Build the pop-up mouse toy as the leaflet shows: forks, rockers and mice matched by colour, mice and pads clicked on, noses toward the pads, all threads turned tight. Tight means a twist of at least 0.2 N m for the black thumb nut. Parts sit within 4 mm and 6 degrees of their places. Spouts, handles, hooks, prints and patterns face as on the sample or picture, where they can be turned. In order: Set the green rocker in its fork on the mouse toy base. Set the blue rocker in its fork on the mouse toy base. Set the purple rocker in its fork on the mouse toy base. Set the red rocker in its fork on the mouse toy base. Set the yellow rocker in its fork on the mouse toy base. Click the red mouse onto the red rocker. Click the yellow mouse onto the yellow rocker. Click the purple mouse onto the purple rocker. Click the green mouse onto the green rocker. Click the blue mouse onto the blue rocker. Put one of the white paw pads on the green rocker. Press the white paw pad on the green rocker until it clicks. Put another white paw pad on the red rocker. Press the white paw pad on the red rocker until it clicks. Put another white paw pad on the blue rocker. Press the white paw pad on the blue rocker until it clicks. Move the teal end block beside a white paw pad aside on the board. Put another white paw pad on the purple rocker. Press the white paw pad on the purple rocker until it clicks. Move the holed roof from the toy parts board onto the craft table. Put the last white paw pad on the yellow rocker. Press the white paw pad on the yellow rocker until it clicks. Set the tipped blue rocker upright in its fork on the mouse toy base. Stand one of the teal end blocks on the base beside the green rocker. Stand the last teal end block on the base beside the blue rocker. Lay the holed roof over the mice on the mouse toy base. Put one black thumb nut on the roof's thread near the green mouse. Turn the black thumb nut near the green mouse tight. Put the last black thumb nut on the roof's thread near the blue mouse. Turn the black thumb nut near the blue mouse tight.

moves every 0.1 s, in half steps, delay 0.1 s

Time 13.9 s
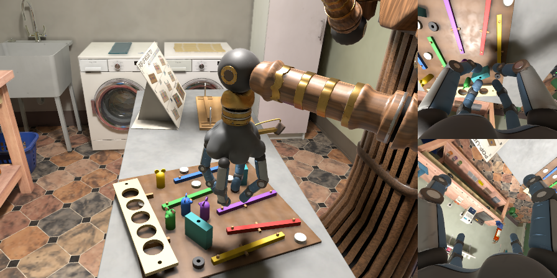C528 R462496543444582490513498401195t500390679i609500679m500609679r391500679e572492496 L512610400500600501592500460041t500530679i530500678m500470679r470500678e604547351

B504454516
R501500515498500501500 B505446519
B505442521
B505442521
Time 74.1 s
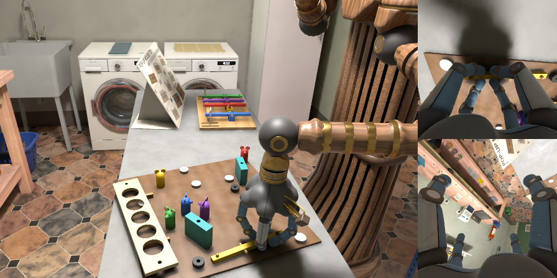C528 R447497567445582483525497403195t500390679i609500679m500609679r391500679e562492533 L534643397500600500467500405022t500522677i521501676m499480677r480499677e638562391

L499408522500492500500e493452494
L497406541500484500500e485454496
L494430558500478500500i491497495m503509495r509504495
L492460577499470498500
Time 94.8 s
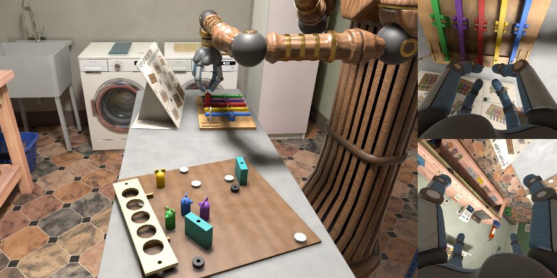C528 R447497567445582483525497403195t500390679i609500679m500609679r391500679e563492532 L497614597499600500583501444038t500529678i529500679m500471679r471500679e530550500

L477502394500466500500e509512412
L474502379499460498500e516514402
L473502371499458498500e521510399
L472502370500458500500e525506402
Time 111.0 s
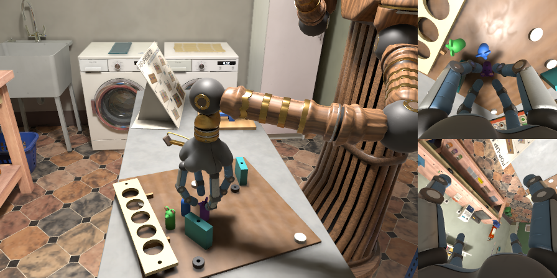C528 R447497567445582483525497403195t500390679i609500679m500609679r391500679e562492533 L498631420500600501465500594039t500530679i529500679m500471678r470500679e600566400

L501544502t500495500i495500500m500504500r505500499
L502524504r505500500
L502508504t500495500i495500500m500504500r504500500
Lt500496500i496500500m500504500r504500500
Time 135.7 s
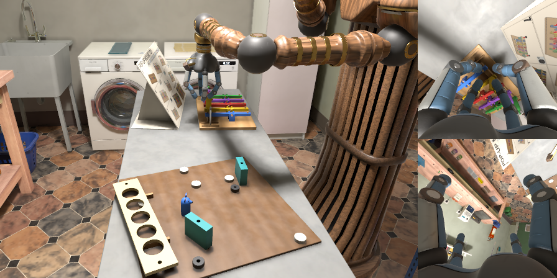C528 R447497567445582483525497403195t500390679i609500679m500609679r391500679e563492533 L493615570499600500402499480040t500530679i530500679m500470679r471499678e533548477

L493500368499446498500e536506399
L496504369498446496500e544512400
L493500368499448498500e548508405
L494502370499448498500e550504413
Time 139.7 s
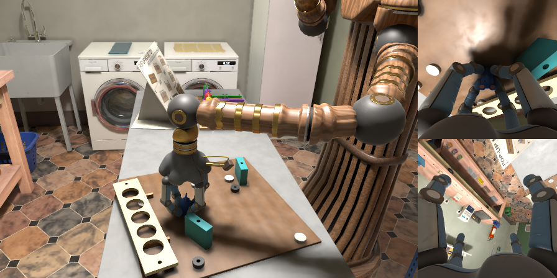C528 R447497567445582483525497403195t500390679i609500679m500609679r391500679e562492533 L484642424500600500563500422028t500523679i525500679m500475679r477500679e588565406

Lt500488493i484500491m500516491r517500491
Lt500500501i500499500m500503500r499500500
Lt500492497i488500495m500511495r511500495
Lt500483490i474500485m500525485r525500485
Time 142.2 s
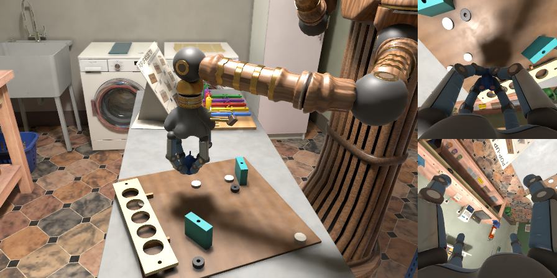C528 R447497567445582483525497403195t500390679i609500679m500609679r391500679e562492533 L487618443500600499564500424020t500519678i520500677m500480677r481500677e585553405

L515496630502496499500e456506529
L516494634502496499500e452506534
L517494636502496499500e444506542
L515494636500496500500e441506548
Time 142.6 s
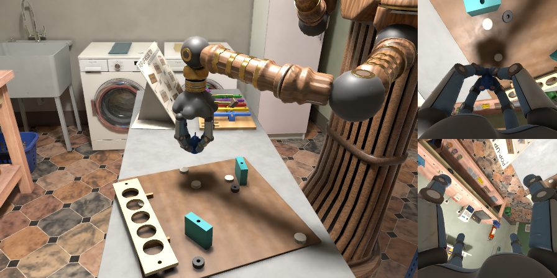C528 R447497567445582483525497403195t500390679i609500679m500609679r391500679e563492533 L490618471500600500567500426020t500519678i520500677m500480677r481500677e577554411

L515496635500496500500e439508553
L515496635502496499500e439508558
L516494634502496499500e439504562
L516494634502496499500e437502569
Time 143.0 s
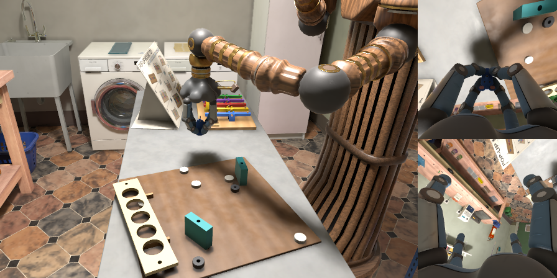C528 R447497567445582483525497403195t500390679i609500679m500609679r391500679e563492533 L493617501500600499570499428020t500519678i520500677m500480677r481500677e564555422

L515494636503496501500e438504575
L515494635501496502500e438504584
L516494634500496500500e442500587
L516494634502496499500e446502592
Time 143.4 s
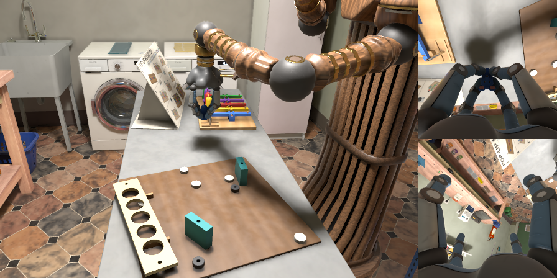C528 R447497567445582483525497403195t500390679i609500679m500609679r391500679e563492532 L496616527500600499572500430020t500519678i520500677m500480677r481500677e550554439

L516496632503496501500e450502596
L516496627501496502500e456500598
L514496619501496502500e463500595
L513496602503496501500e471498584
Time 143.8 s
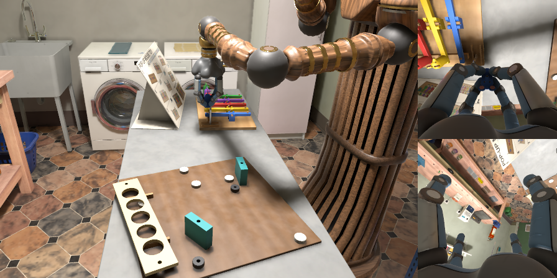C528 R447497567445582483525497403195t500390679i609500679m500609679r391500679e563492532 L499615559500600499574499433020t500519678i520500677m500480677r481500677e538553461

L511498583
L507510563500498500500
L506522546i474501483r526499484
L506534526
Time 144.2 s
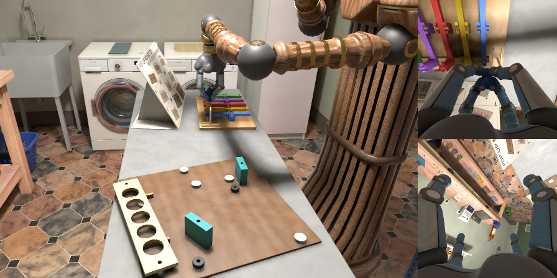C528 R447497567445582483525497403195t500390679i609500679m500609679r391500679e563492533 L501617576500600499576499435020t500519678i520500677m500480677r481500677e533553478

L505538511503500501500
L504524503
hold
L502500499
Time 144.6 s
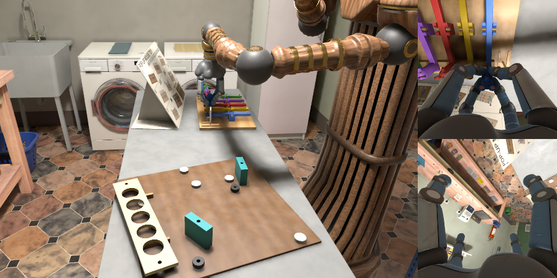C528 R447497567445582483525497403195t500390679i609500679m500609679r391500679e563492533 L501623579500600500576500435020t500519678i520500677m500480677r481500677e533558481

hold
hold
L503498501
L504504498
L504516494500498500500
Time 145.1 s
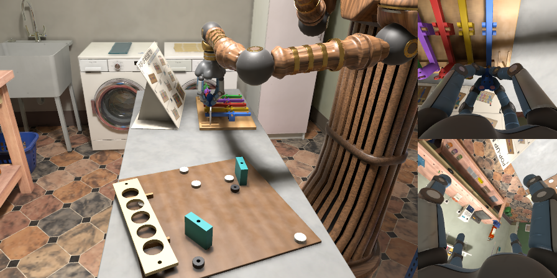C528 R447497567445582483525497403195t500390679i609500679m500609679r391500679e563492533 L501623579500600500576500435020t500519678i520500677m500480677r481500677e533558480

L504526494e504514494
L503532496e504512494
L504530498
L504526498
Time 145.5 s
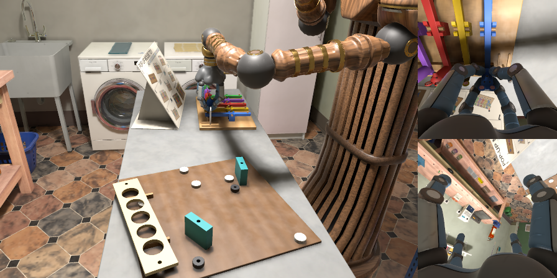C528 R447497567445582483525497403195t500390679i609500679m500609679r391500679e563492532 L501630578500600500577500436020t500519678i520500677m500480677r481500677e534560479

L503520501
L502520499
L503524501
Li472500482m500528482r527500482
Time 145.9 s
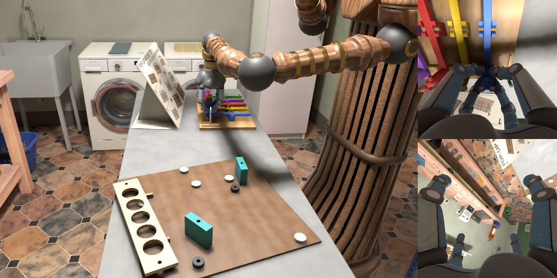C528 R447496567445582483525497403195t500390679i609500679m500609679r391500679e563492532 L502632578500600500577500436019t500518677i520500677m500480677r481500677e534562479

Lt500481488i471500481m500529481r529500481
Lt500480488i470500481
L503522501500498500500t500479487i469500480m500530480r530500480
Lt500479486i468500479m500531479r531500479
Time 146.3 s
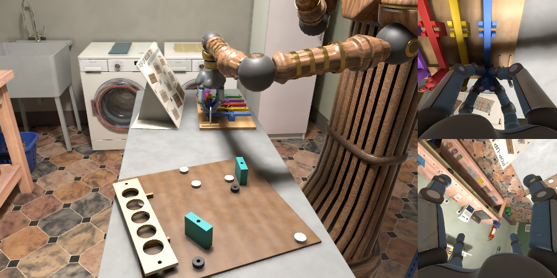C528 R447497567445582483525497403195t500390679i609500679m500609679r391500679e562492532 L502632578500600500576500436019t500518677i519500677m500480677r481500677e534563479

hold
L503516501
L502504499t500477486i466500477m500533478r533500478
L502498499t500488493i482500490m500518490r518500490
L503496501t500500499i499500500m500501500r501500500
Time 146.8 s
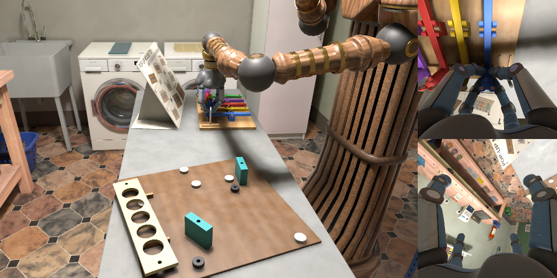C528 R447497567445582483525497403195t500390679i609500679m500609679r391500679e562492532 L502632578500600500577500436019t500519677i520500677m500480677r481500677e534563479

Lt500501500i501500500m500499500r499500500
Lt500501499m500499499r499500499
Lt500501499i501500499m500499499r499500499
Lt500502499i502500499m500498499r498500499
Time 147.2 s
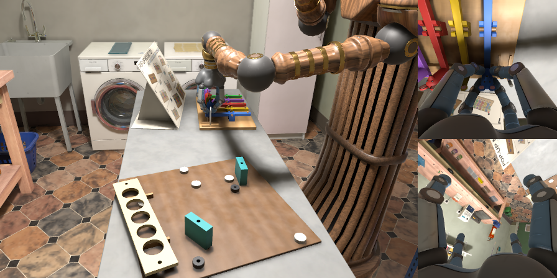C528 R447497567445582483525497403195t500390679i609500679m500609679r391500679e563492532 L502632578500600500577500436024t500521678i522500678m500478678r478500677e534563479

Lt500502500m500498500
Li502500500m500498500r498500500
L502486499t500502501i502500501
L502464499t500503501i503500501m500498501r497500501e496476500
L501440497t500504502m500498502r497500502
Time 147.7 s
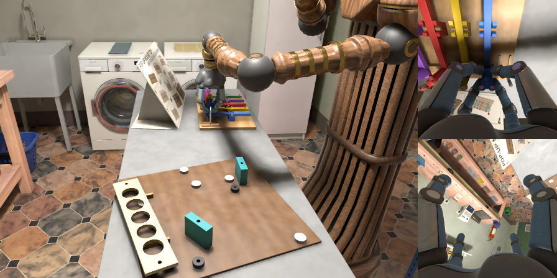C528 R447497567445582483525497403195t500390679i609500679m500609679r391500679e563492532 L502631578500600500577500436028t500523677i524500677m500475677r476500677e534562479

L500424491i503500501m500498502r497500502
L497432479t500504501i504500501m500496501r495500501
L494460463i504500501
L491484443500498500500t500503500m500497500e512494455
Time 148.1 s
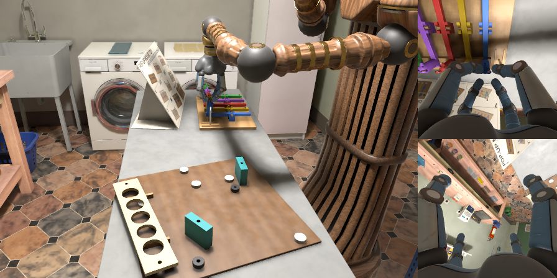C528 R447497567445582483525497403195t500390679i609500679m500609679r391500679e563492533 L501618576499600500577501436034t500527679i527500678m500473679r473500678e533554477

L487500425499496498500e518498439
L483506407499494498500e525506426
L480508392500494500500e532508417
L477506380500494500500e538504411
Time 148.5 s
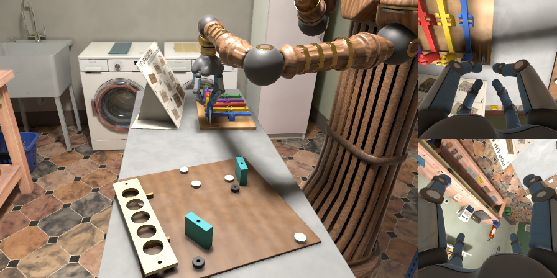C528 R447497567445582483525497403195t500390679i609500679m500609679r391500679e563492532 L498615559500600500579500438041t500530679i530500679m500470679r470500678e537554463

L475508377500494500500
L474506375498494501500
L476508374497494499500e547504425
L474508375e545498432
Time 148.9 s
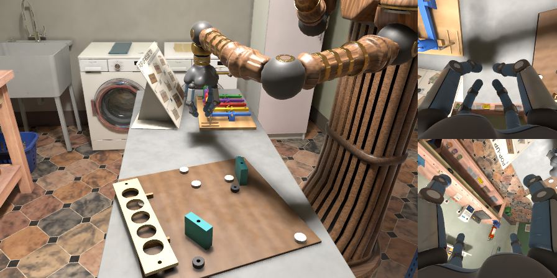C528 R447497567445582483525497403195t500390679i609500679m500609679r391500679e563492533 L492617532500600501581501442041t500530679i530500679m500470679r470500678e547556443

L475506377498494501500e546504438
L476506379498494501500e543504446
L475506381500494500500e543504451
L478508393500494500500e537502461
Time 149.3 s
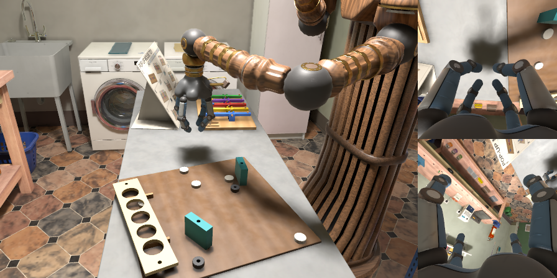C528 R447496567445582483525497403195t500390679i609500679m500609679r391500679e563492533 L487619507500600500584500445041t500530679i530500679m500470679r470500678e558556428

L482508409498496501500
L485524430496496502500
L489552448
L495566465
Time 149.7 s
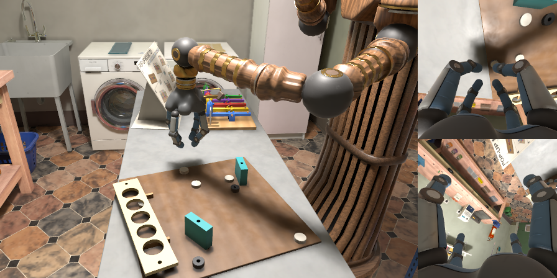C528 R447497567445582483525497403195t500390679i609500679m500609679r391500679e563492532 L481622482500600501586500448041t500530679i530500679m500470679r470500678e566557421

L498560481e504530503
L499540494e498518505
L500516500e497506504
hold
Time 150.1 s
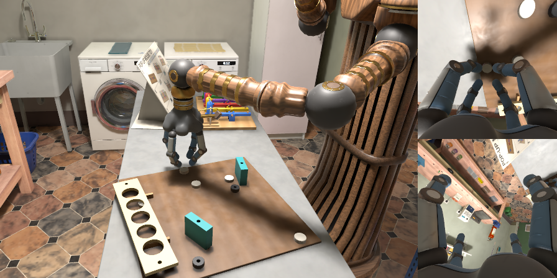C528 R447497567445582483525497403195t500390679i609500679m500609679r391500679e563492532 L480635476500600500586500449041t500530679i530500679m500470679r470500678e568563420

L504496503500498500500
hold
L501498502500500500500
L501502502
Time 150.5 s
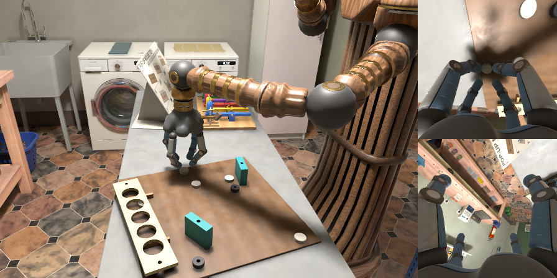C528 R447496567445582483525497403195t500390679i609500679m500609679r391500679e563492533 L480636476500600500586500449041t500530679i530500679m500470679r470500678e568563420

L502510504
L502520504
L502534504
L502536504t500495500i495500500m500505500r504500500
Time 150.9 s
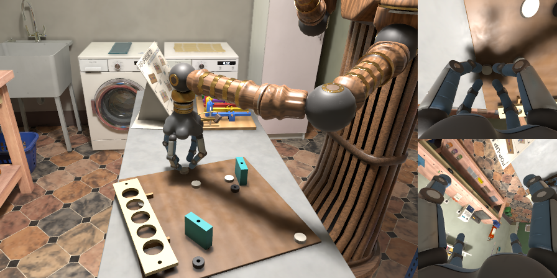C528 R447497567445582483525497403195t500390679i609500679m500609679r391500679e563492533 L480638476500600500586500449041t500530679i530500679m500470679r470500678e568565420

L502526504
L502512504t500495500r504500500
Lt500499499i498500499m500502499r502500499
Lt500496498i493500497m500507497r506500497
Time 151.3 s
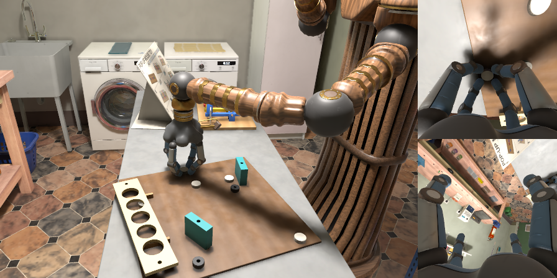C528 R447496567445582483525497403195t500390679i609500679m500609679r391500679e563492533 L480644477500600500586500449032t500526679i526500679m500474679r473500679e568568421

L501504502t500493497i489500495m500511495r510500496
Lt500493497i489500495m500511495r510500496
hold
Li492500496
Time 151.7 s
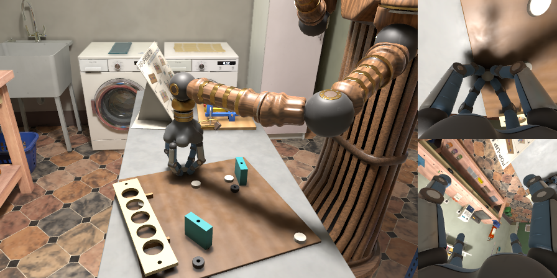C528 R447497567445582483525497403195t500390679i609500679m500609679r391500679e563492533 L480644476500600500586500449025t500523677i522500677m500478677r477500677e568568421

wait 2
L502476504
L503448507e495474498
L508418516e490456498
L511402528e486452502
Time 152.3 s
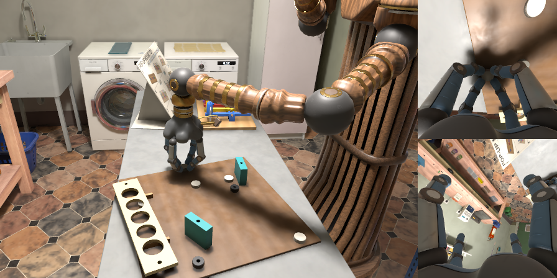C528 R447497567445582483525497403195t500390679i609500679m500609679r391500679e563492533 L480639477500600500586500449025t500523677i522500677m500478677r477500677e568566420

L518416547500502500500e484462508
L524442566e477476517
L530468583499502498500e471490527
L535488598499504498500e469504532
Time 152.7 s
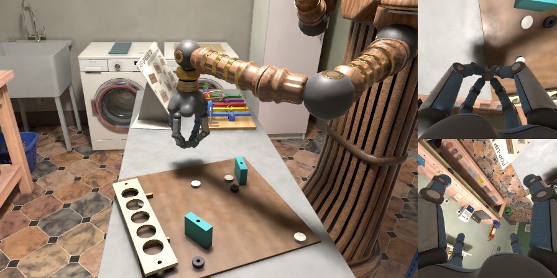C528 R447496567445582483525497403195t500390679i609500679m500609679r391500679e563492533 L484622486499600500586501449025t500523677i522500677m499478677r477500677e565557421

L543496615e463506539
L547496624502504499500e457504549
L547496628502504499500e454508557
L547496628500504500500e451508565
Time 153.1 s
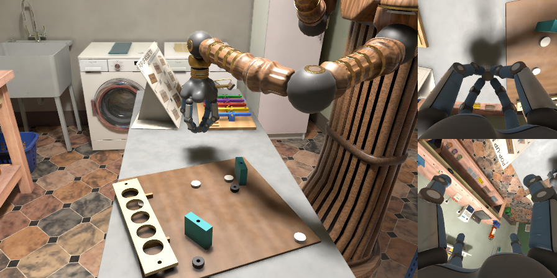C528 R447497567445582483525497403195t500390679i609500679m500609679r391500679e563492533 L492620510500600500584500446025t500523677i522500677m499478677r477500677e557557429

L547496628500504500500e451504569
L547494628502504499500e452504576
L547494628502504499500e452502582
L547496628502506499500
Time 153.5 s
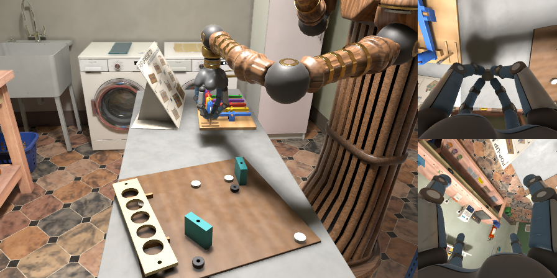C528 R447497567445582483525497403195t500390679i609500679m500609679r391500679e563492532 L501620535499600499583500444025t500523677i522500677m499478677r477500677e546557445

L549496627
L548494626500504500500e462502597
L546494626500504500500e465494605
L546494626502504499500e471496608
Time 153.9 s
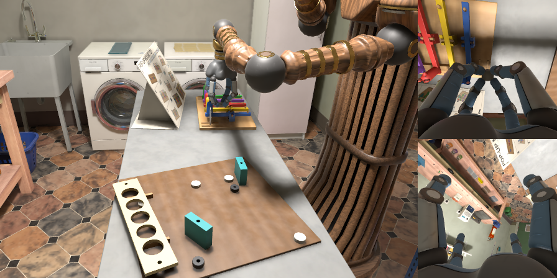C528 R447497567445582483525497403195t500390679i609500679m500609679r391500679e563492533 L513619567500600499581500441025t500523677i522500677m499478677r477500677e536557467

L548496626503504501500
L548496626503504501500m501508497r508499496
L548494626502504499500e491500617
L548494626501504502500e497492616
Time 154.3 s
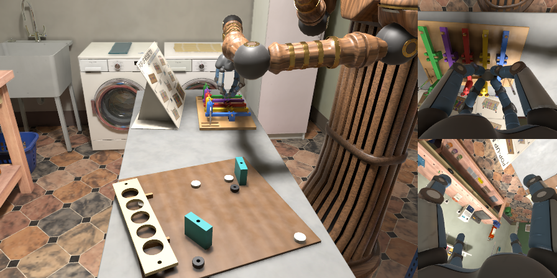C528 R447497567445582483525497403195t500390679i609500679m500609679r391500679e563492532 L523618595500600500579500439025t500523677i522500677m500478677r477500677e531556493

L545496620501504502500e504494613
L543496610503504501500e510498601
L535494594503504501500e513496589
L529498577e513494571
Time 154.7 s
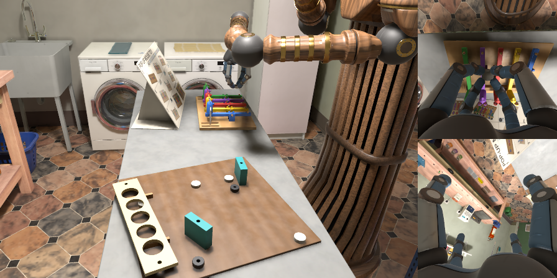C528 R447497567445582483525497403195t500390679i609500679m500609679r391500679e563492532 L533617622500600499577499437025t500523677i522500677m500478678r477500677e532555519

L523510558503502501500
L517522541
L511534524
L506538508
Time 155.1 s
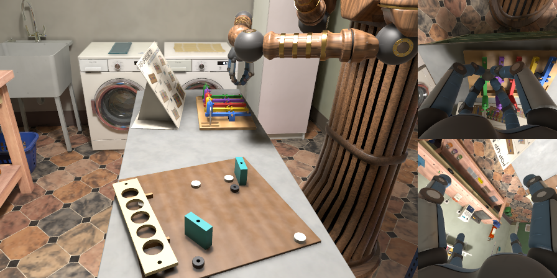C528 R447497567445582483525497403195t500390679i609500679m500609679r391500679e563492533 L538620636500600499576499435025t500523677i522500677m500478678r477500677e535555533

L503524501
Li493500497m500508495r508501496
hold
hold
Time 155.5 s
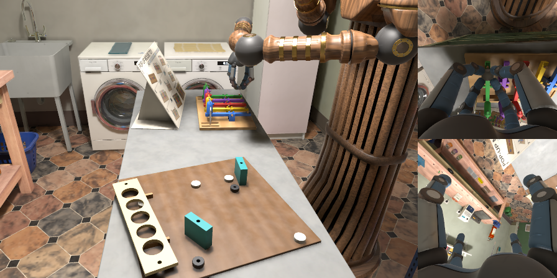C528 R447497567445582483525497403195t500390679i609500679m500609679r391500679e563492533 L538625637500600500576500435025t500523677i522500677m500478678r477500677e536558534

hold
hold
L502500495
hold
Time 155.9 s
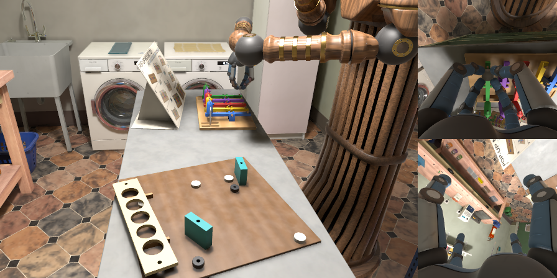C528 R447497567445582483525497403195t500390679i609500679m500609679r391500679e563492533 L538625637500600500576500435025t500523677i522500677m500479677r477501677e536558534

hold
hold
L504508500
L504520500
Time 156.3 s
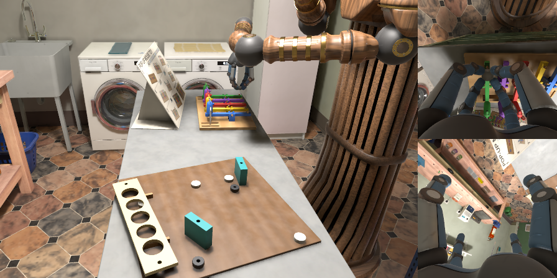C528 R447497567445582483525497403195t500390679i609500679m500609679r391500679e563492533 L538625637500600500576500435025t500523677i522500677m500479677r477501677e536559533

L504528500
L504528498
L502524499e501508497
L502516499
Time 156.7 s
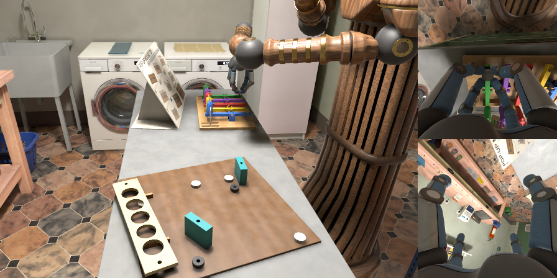C528 R447497567445582483525497403195t500390679i609500679m500609679r391500679e563492533 L539630637500600500576500435025t500523677i522500677m500479677r477501677e536562534

L502506499
hold
hold
L504500498
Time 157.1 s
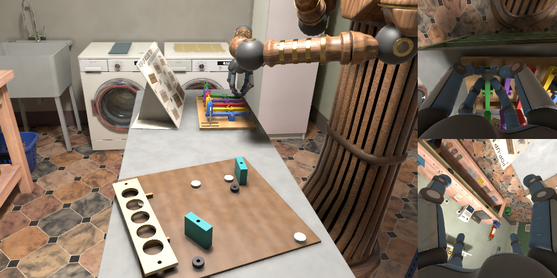C528 R447497567445582483525497403195t500390679i609500679m500609679r391500679e563492532 L539633637500600500576500435025t500523677i522500677m500479677r477501677e536562534

Lt500494497i492501496m500507497r508499496
hold
L502498499
hold
